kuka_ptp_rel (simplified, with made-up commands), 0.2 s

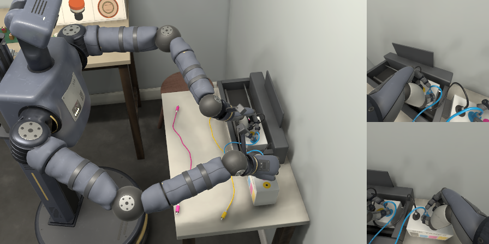R joints 71 24 -59 59 70 -52 37, 748 -101 131, 0 53 -85, 100 1 0, 7, tips 15 31 124, 15 63 125, 7 43 74, -10 40 63, -22 40 58. L joints 93 8 -104 70 49 -77 140, 719 20 130, 45 -29 -85, -54 -84 1, 8, tips 15 -31 125, 16 -63 126, 6 -44 74, -10 -41 64, -22 -39 59. Torso joints 597. Base. Camera 595 -853 1190, -9 65 -76, 99 10 -3

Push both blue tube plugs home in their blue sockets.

R: PTP_REL {A1 0.03, A2 0.00, A3 0.02, A4 0.05, A5 -0.03, A6 -0.04, A7 0.06}
R: GRIP(7.6)
R: SET_ring({ring_x 0.0, ring_y -0.1, ring_z 1.5})
L: PTP_REL {A1 0.04, A2 -0.11, A3 -0.01, A4 -0.10, A5 -0.02, A6 -0.08, A7 -0.08}
L: GRIP(7.7)
L: SET_ring({ring_x 0.0, ring_y 1.0, ring_z 0.5})
L: SET_little({little_x -0.3, little_y 0.1, little_z 1.2})
